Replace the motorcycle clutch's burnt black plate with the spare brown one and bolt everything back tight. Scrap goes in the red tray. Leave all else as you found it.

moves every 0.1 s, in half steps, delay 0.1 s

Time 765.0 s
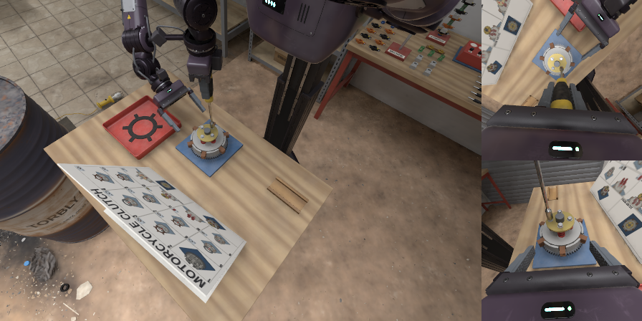C562 R464653370564554445435500424109e429555459 L482611362500600500512500599029e531516312

L504504501500524500500
L504502499500514500500
hold
hold
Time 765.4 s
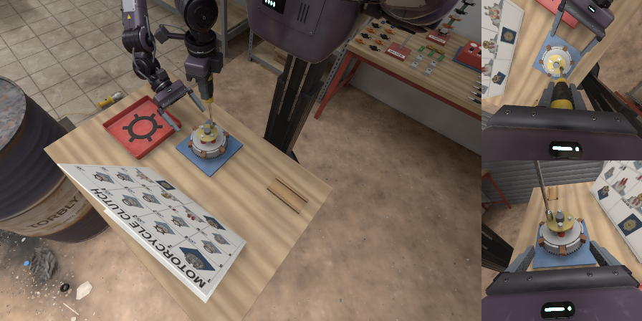C562 R464653370564554445435500424109e429555459 L482612362500600500525500597029e531515313

L504498501498550499500e498482514
L505498504498598499500
L506498502500612500500e503466522
L506498502500614500500
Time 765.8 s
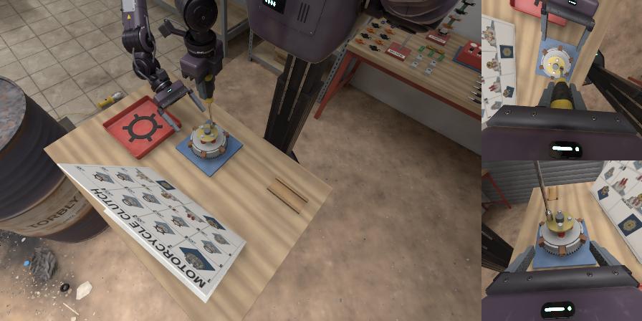C562 R464653370564554445435500424109e428555459 L482613363500600500566500575029e531510316

L506498502497614501500
L506498502497614501500e504466527
L506498500500614500500
L506498500500614500500e507468530
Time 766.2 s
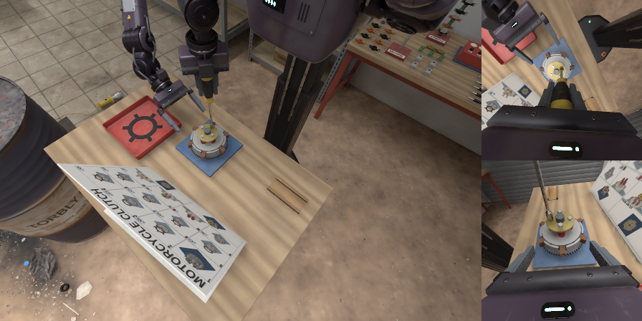C562 R464653370564554445435500424109e428554459 L483613363500600500600500509029e532505319

L506498500497614501500
L505498497497614501500
L505498497497614501500e505472531
L503498497499614502500
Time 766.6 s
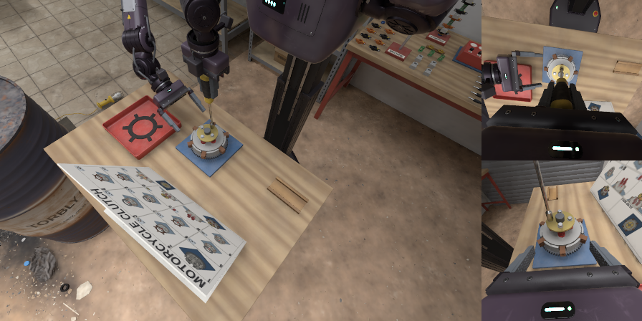C562 R464653370564554445435500424109e429555459 L483613363500600500571500430029e534499325

L503498497499614502500e507472538
L503498497497614501500
L503498499497616501500e503488524
L501498498497614501500e499498508
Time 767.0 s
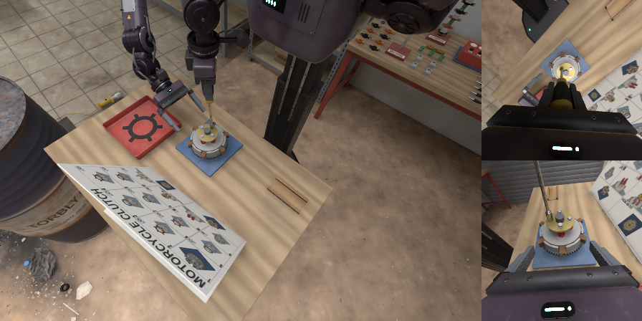C562 R464653370564554445435500424109e428555459 L483613362499600501491501400029e536492333

L501498496499614502500e497500503
L501498496500614500500e497502497
L501498498500614500500e496504499
L500498500499614502500e496504501
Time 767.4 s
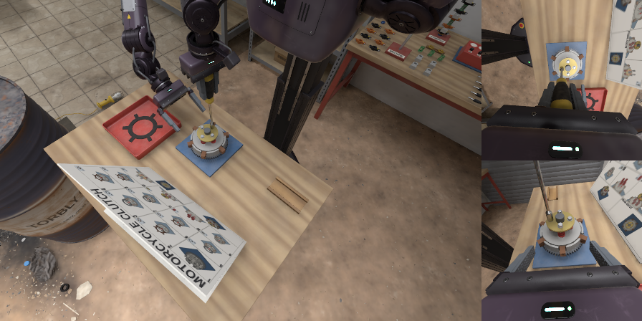C562 R464653370564554445435500424109e428554459 L483613362499600501418500442029e536492333

L500498500499614502500e496504501
L499498502499614502500e494506498
L499498502500614500500e496504501
L501496503500606500500e497502503
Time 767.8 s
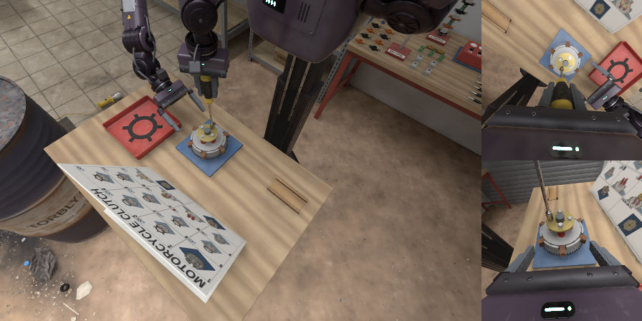C562 R464653370564554445435500424109e428554459 L482613362500600501403500525029e535492333

L502488501499560502500
L504482499499502502500
L504486499502444501500
L506496500502404501500
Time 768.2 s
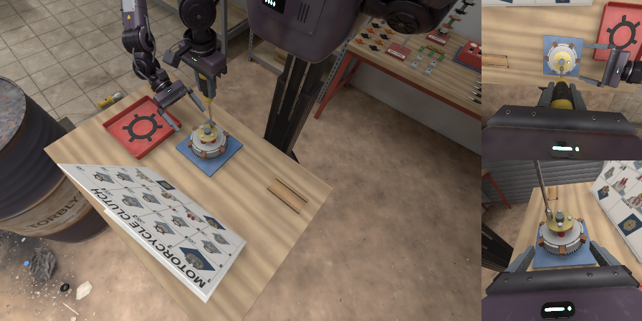C562 R464653370564554445435500424109e428555459 L482610362499600500419499559029e537492332

L504500499500390500500
L504500499500388500500
L506498502500386500500
L508498502502386501500
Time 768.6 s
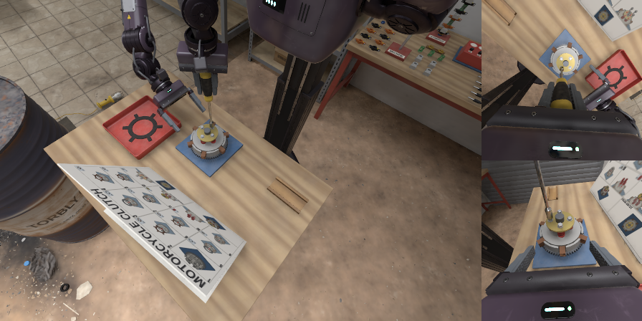C562 R464653370564554445435500424109e428555459 L483611362499600501402499480029e535498324

L506498502502386501500
L506498502500386500500e490528478
L506498502500386500500
L505500504500386500500
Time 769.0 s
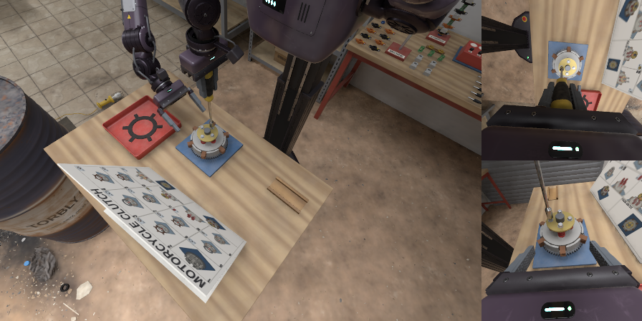C562 R464653370564554445435500424109e428554459 L483610362499600500452500412029e534505317

L503500503500386500500e490530484
L503498503500386500500
L503498503500386500500e492522491
L503498503500386500500e494518494
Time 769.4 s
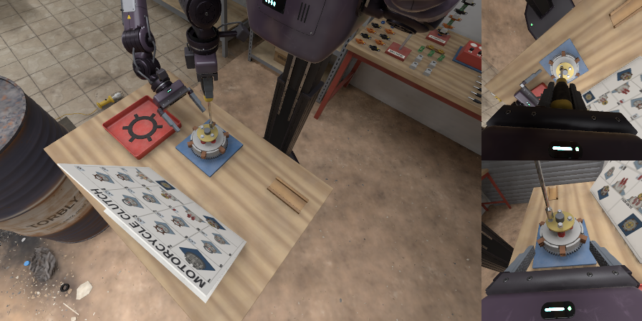C562 R464653370564554445435500424109e428554459 L483611362499600500526500403029e533510314

L501498503500386500500
L499500502500384500500
L501500503500384500500e493516496
L502498501500386500500e497500503
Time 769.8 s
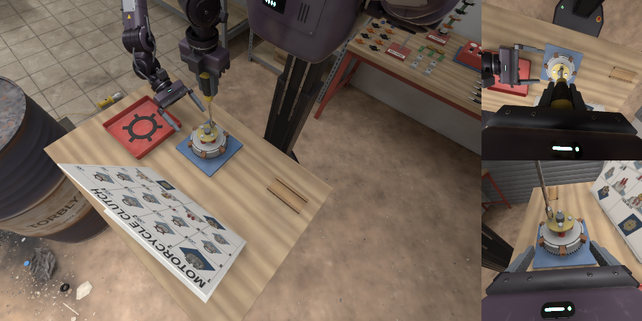C562 R464653370564554445435500424109e429555459 L483611363500600500591500458029e531516312

L502498501500386500500e497498503
L500498500500386500500e497500501
L500498500500386500500e497502501
L501500498500386500500e499500502
